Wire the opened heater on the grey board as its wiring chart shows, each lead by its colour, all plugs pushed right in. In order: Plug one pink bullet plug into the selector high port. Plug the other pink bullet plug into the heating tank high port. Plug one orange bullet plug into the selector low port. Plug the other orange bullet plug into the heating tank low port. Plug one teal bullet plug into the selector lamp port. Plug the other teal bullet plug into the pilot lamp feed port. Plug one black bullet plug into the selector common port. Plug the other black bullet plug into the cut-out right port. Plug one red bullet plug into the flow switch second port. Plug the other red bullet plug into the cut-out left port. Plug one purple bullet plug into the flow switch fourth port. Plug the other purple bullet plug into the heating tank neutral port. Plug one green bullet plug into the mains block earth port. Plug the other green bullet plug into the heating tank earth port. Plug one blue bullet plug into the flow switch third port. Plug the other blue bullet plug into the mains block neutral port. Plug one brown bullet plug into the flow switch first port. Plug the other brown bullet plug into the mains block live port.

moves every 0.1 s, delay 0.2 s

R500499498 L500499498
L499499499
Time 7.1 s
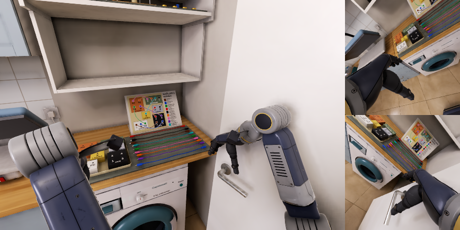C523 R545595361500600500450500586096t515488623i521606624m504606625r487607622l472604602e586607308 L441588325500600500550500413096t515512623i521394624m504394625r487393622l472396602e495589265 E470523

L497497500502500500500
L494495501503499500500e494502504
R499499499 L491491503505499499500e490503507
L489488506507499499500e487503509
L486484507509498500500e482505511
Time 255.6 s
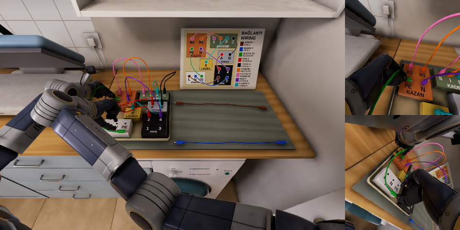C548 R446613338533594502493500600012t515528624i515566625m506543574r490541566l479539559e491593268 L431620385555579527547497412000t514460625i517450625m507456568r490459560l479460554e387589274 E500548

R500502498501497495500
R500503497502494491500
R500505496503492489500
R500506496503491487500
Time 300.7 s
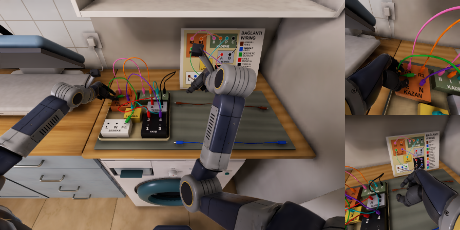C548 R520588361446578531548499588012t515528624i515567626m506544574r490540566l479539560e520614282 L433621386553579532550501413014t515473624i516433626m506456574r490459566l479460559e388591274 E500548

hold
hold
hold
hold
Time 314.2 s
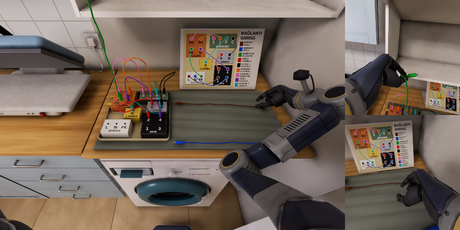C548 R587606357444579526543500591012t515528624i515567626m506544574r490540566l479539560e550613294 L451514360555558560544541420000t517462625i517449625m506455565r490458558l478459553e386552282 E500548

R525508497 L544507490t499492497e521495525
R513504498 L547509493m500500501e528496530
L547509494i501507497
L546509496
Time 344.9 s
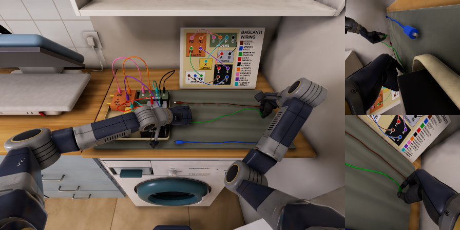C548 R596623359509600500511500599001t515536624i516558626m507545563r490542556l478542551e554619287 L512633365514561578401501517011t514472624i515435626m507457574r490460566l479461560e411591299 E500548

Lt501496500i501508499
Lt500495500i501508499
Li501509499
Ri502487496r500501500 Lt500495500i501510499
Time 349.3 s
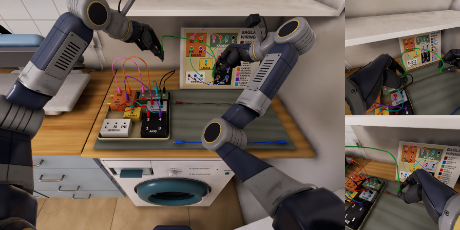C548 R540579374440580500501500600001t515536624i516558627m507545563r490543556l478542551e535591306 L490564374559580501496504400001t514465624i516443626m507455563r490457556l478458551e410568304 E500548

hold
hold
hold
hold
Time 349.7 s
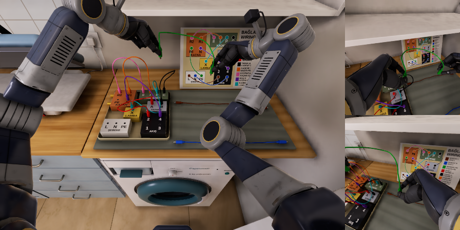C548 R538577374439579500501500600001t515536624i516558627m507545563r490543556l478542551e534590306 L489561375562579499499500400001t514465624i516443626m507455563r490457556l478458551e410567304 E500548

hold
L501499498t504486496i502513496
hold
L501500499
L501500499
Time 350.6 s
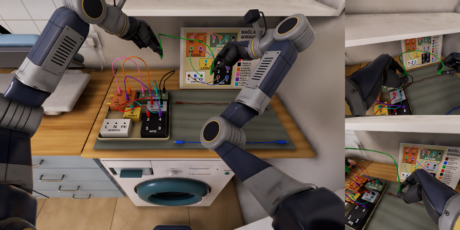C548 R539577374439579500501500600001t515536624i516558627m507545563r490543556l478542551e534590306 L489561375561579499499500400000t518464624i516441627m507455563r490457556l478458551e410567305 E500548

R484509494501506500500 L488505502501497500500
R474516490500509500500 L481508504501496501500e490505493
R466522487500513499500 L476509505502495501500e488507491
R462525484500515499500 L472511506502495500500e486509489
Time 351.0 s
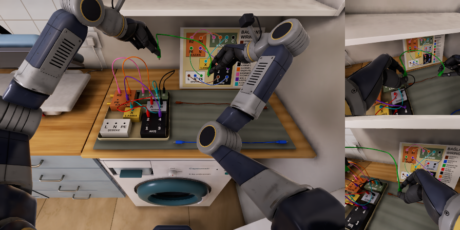C549 R536579374439579503504499600000t516536624i516558626m507545563r490543556l478542551e530593304 L487562375561579501501501400000t517464624i516442627m507455563r490457556l478458551e408568303 E500548

R462525480501515499500 L469512506502495501500
R462524478501516499500t501517494i502483494 L469514505503494501500
R462523477500516500500 L470516504503494501500
R462521476500515500500t501515494i502484494 L470518504502495501500
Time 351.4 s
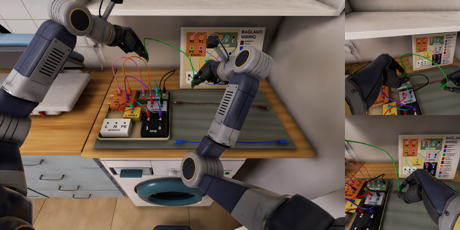C548 R521589369441579515524499597000t516536624i516558626m507545563r490543556l478542551e519608287 L476567379560579507508503400000t516464624i516442627m507455563r490457556l478458551e402572299 E500548

R462519475501516499500t502518493i503481492 L470519502501495501500
R461518475501516499500t502521492i504478491 L471521501501495501500e490516484
R460517474500516500500t503524490i505475489 L473523501502495501500e490515483
R460516475500516500500t503527488i505473487 L474524500502495501500
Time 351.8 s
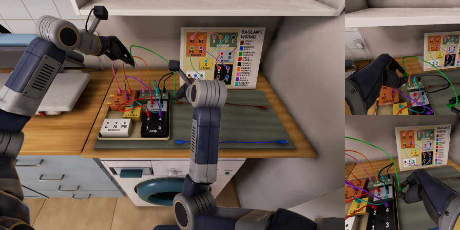C548 R504599359448580530547498588000t515536624i516558626m507545563r490543556l478542551e515620267 L462575382558580515516507402000t516464624i516442627m507455563r490457556l478458551e397579292 E500548

R459514476500515499500t504530486i506470485 L475525499502496501500
R457513478500515499500t504531485i506469484 L477527499502496501500
R456512480501516500500t503528487i505471486 L479528498502495501500
R455511484501515500500t504530485i506469484 L482530498501495501500
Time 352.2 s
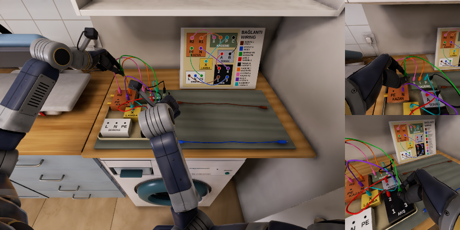C548 R484607348459580543569496572000t515537624i516558626m507545563r490543556l478542551e513623255 L447587383556580522524510403000t516464624i516442627m507455563r490457556l478458551e393587284 E500548

R455510489500514499500 L485531498501496501500e500518484
R461507498500510500500t504530486 L488531499502497501500e501517485
R469505505500506500500 L491528500501497500500e504516488
R482504507 L495525501500498500500e505513492
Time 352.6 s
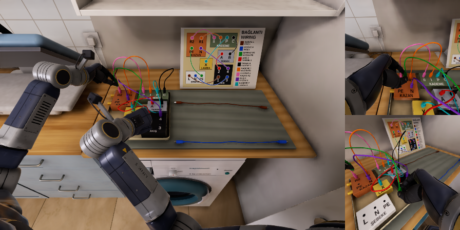C548 R464613341471580553584494554000t515537624i516558626m507545563r490543556l478542551e504616253 L439601383553580528531512406000t516464624i516442627m507455563r490457556l478458551e393597277 E500548

R491502506 L497521501e504510494
R494501508t504527488i505471487 L499516501e503508496
R494500510t502519493i503479492m500500499r500501499 L499512501e503505498
R496500506t502514495i502484494 L500506500t499484495e502502499
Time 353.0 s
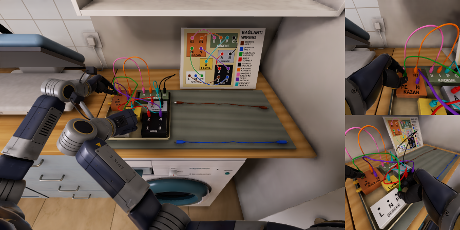C548 R454615344475580554587494550000t515537624i516558626m507545563r490543556l478542551e498609256 L435613383552580530533513406000t516464624i516442627m507455563r490457556l478458551e395603272 E500548

R499499501500500501500
Ri503484494
Lt501484494
L501499499
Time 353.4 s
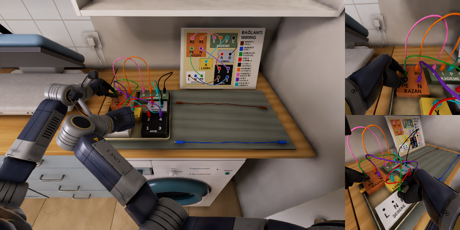C548 R452615347474580554587494550000t515536624i516558626m507545562r490543555l478542551e497607258 L435616384552580530533513407000t515464625i516442627m507455563r490457556l478458551e396604272 E500548

hold
L501499500t504485495i502517494
hold
hold
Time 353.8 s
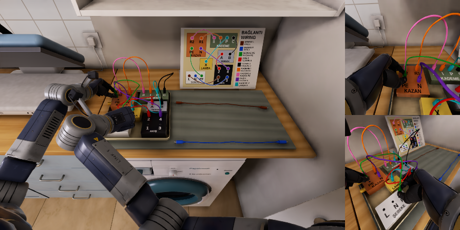C548 R452615347474580554587495550000t516536624i516558626m507545562r490544555l478542551e496607258 L435616384552580530533513407000t513463624i516442627m507455563r490457556l478458551e395604272 E500548

hold
L501498499498500499500
R502500499 L501498500496500497500
R502500500500500499500 L502499500495500496500
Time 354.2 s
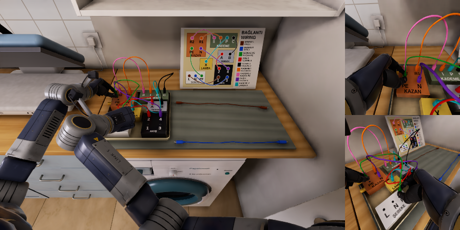C548 R452615347474580554587495550000t516536624i516558626m507545562r490544555l478542551e496607258 L435616384552580530533513407000t513464624i516442627m507455563r490457556l478458551e396604272 E500548

R502500500 L502499500495500496500
R502500499499501500500 L501498500496500497500t505485495
L501498499496500498500
R501499499500500500500
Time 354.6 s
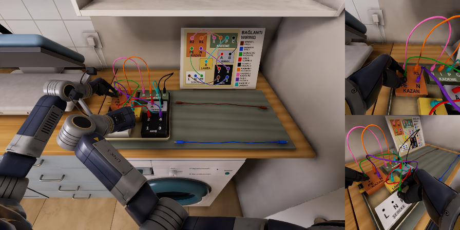C548 R452615347475580554587494550000t516536624i516558626m507545562r490544555l478542551e497607258 L435616384557579524534504406000t513464624i516442627m507455563r490457556l478458551e395602274 E500548

hold
hold
hold
hold
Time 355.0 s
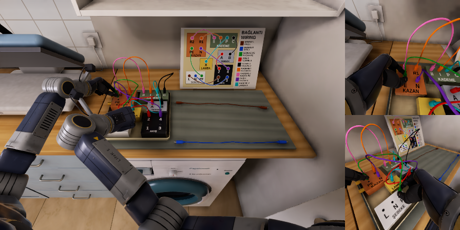C548 R452616347475581553587494549000t516536624i516558626m507545562r490544555l478542551e496606259 L435616384558578521534500406000t515464624i516442627m507455563r490457556l478458551e395601276 E500548

R501501499499500500500t501513496i502486495m500500501 L501500499503500502500t503486495i503515495
R501502499t501512496i502487496 L501502498505500504500t502487496i502514496
R501501499499500500500t501511496i501488496 L501504498t502488496i502513496
Rt501511497i501489497 L501504499t502489497i502513496
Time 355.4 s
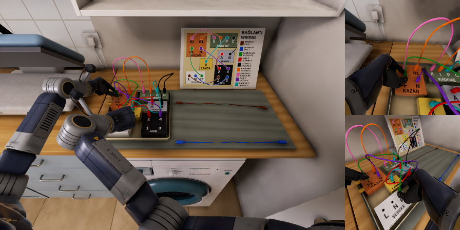C548 R452616347475581553587494549000t516536624i516558626m507545562r490544555l478542551e496606259 L435616384558579522534501406000t515464624i516442627m507455563r490457556l478458551e395602275 E500548

R501502499 L501505499t502490497i502512496
R501504499t501510497i502489497 L501505499
R501505499 L501505499i501511496
R501504499 L501505499t501488496i502512496
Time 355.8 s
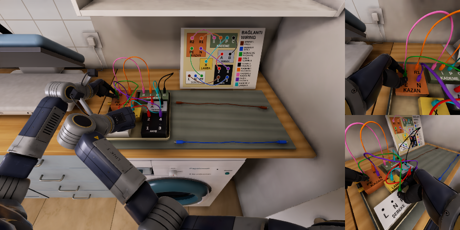C548 R452617347475582552587495549001t515536624i516559627m507545563r490544555l478542551e496606259 L435618384555579525534506406001t515464625i516442627m507455563r490457556l478458551e396603274 E500548

Lt500486495i502514495
Rt501512496i502487495 Lt500485495i503516495
R500502500t501513495i502485494 Lt500484494i503518493
Rt501515495i502484494 Lt500482494i503520493
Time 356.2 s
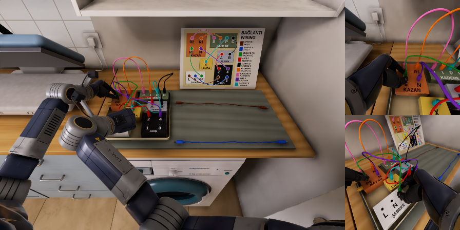C548 R452618348475581553587495549001t516536624i516559627m507545563r490544555l478542551e496607259 L435619385556579525534506406000t517464624i516442627m507455563r490457556l478458551e396604274 E500548

Rt501517494i503482494 Lt500482493i503520492
Rt501519493i503481493
Ri503480492 Lt500481493i504521492
R501501499t502527487i505471486r500500501 L501502499t501472487i506530486
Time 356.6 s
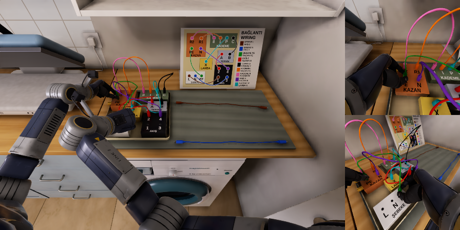C548 R452618348475581553587495549000t516537624i516558626m507545563r490544555l478542551e496607259 L435619385556579525534506406000t517463624i516442627m507455563r490457556l478458551e396604274 E500548

R501501499499500500500t503530485i506468484 L501501499t502469486i507532484
R501500499t503531485 L501503499t502469485i505533483
L502509498
Rt503530486r500500499 L502513498e500503497
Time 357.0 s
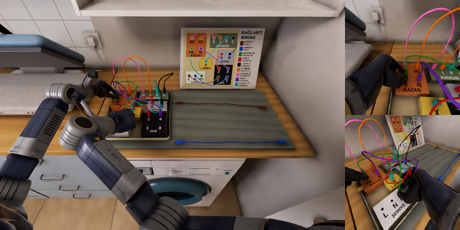C548 R452618348475582552587495549000t516537624i516558626m507545563r490543556l478542551e496607259 L435619385556579525534506406000t516463624i516442626m507455563r490457556l478458551e396604274 E500548

Rt502526489i504473487 L501514498499500501500
Rt501518493i502481492m500500499 L501515498
Rt501514495i502484494 Lt501471486
R501502501
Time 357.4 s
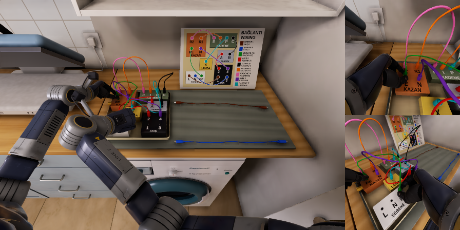C548 R452618348475582552587495549000t516537624i517558626m507545563r490543556l478542551e496607260 L435620385556579526534508406000t518462624i516442627m507455563r490457556l478458551e396604274 E500548

R501503500
R501504500t501517494i503482493 L503509499
R501505500t501520492i503478491 L503504499
Rt502523491i504475490 L503502499
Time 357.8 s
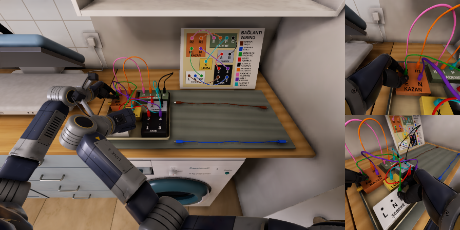C548 R452618348475582552587495549000t516537624i516558626m507545562r490543556l478542551e496607260 L434621385556579527534508406000t520462624i516442626m507455563r490457556l478458551e396605273 E500548

Rt502526488i503473487
R502502500t502529487i499470485m500500501 L503503499
Rt505530486i505468484
hold
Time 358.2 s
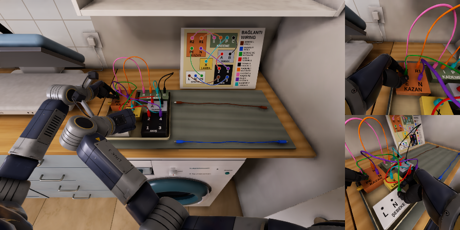C548 R452619348475582552587495549000t516537624i520558627m507545562r490543556l478542551e497607259 L435620385555579526534507406000t520462624i516442626m507455563r490457556l478458551e396604274 E500548

hold
R501503500499500500500 L503503498503500499500
L502504497507500498500
R501506500498500500500 L502507497507500498500
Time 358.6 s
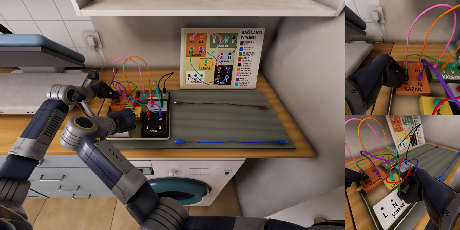C548 R452619348475582552587495549000t515537624i516557626m507545563r490543556l478542551e497607259 L435620385555579526534507406000t520462624i516442626m507455563r490457556l478458551e396604274 E500548

R501510499 L502510497505500498500
R501513499 L503513498
R500515500 L503515499500501500500
R500514501 L503515499
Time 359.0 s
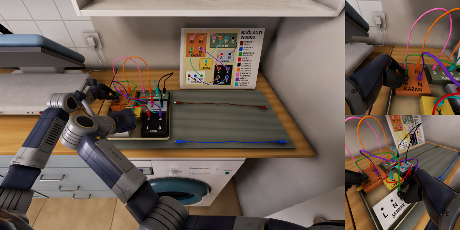C548 R452619348475582552587496549000t516538624i516558626m507545563r490543556l478542551e496607260 L434621384557574534535516408000t521461624i516442626m507455563r490457556l478458551e398610269 E500548

R500511501t500528486 L503512500
hold
L503510500
R500505501 L503505500
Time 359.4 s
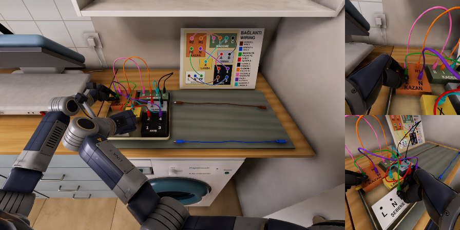C548 R452621348475582552587496549000t519538624i516558626m507545563r490543556l478542551e497607260 L434622385558573536534518408000t521461624i516442626m507455563r490457556l478458551e398611268 E500548

R500500501e496496498 L503500501
R500499501 L503500500
Rt500529486i507468483 L503500499
hold
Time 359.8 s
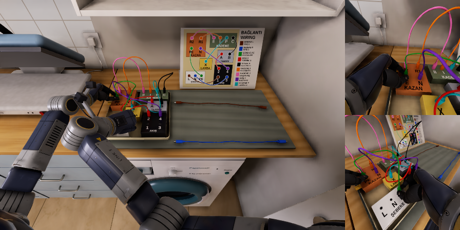C548 R452620348475582551587496549000t518538624i516558626m507545563r490543556l478542551e496607259 L434621384558574535534517407000t520462624i516442626m507455563r490457556l478458551e398610268 E500548

hold
Rt500515495i503483494 Lt499485494i503518493
Rt501500500i500501500 Lt501500500i500501500
Rt500499500i500502500 L502500499t500502500i500499500
R501500499t500498500i500503500 L501500499500500500500t500503500i500498500
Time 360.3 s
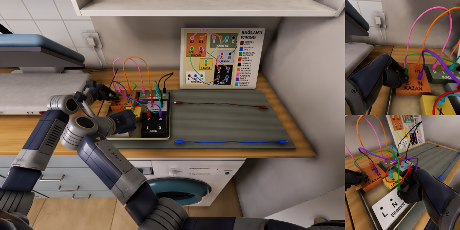C548 R452620348475583551587496549000t517538624i516558626m507545563r490543556l478542551e496606259 L434621384558574534534516407000t520462624i516442626m507455563r490457556l478458551e398610268 E500548

Rt500497500i500503500 L501499500t500503499i500497499
R503499498t499492500i499507499m500500502r500499502l500499501 L500498499t498508500i499493499m500500502r500501502l500501501
R508494493t498491500i499506499m500499506r500496504l501497503 L497490497t496508501i499493499m500500504r501503503l501502505
R514488487t498495500i499503499m500499504r500499505l500499504 L493480495t496505501i499496500m500501504r500502506l500501504e491491500
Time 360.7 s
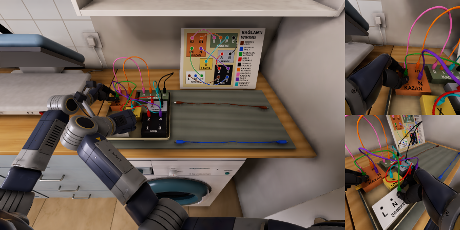C548 R452620347475583550587496549003t517535624i516561626m507545563r490543556l478542551e496607258 L435621384558574534534516407003t520465624i515439627m507455563r490457556l478458551e398610268 E500548

R528487483499498498500m500499507r500499503l500499503 L492468494i500500499m499501507r500501504l501502504e488485502
R541490483498496495500i500499500r500501505l500501504 L493459494t498500500i500502500m499500504r500500503l500501504e487482505
R549494487496494493500m499500505l501499504 L497453495m500499504r500500502l501501504e487478509
R552497490494492491500l501499504 L503451496i500501500m500500502r500500502e489477511
